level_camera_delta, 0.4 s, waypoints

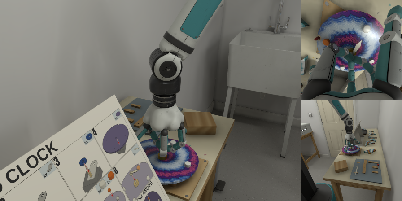R 36 466 644, 0 100 0, 59 0 -81, 0, tips 0 -7 127, 108 -35 134, 6 6 129, -6 6 129, -110 -36 132. Base. Camera 524, 0 43 90, 100 -1 0

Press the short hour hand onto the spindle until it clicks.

R501517500501501499505t500497503i501499498m499501501r500501502l500500499 B500501500
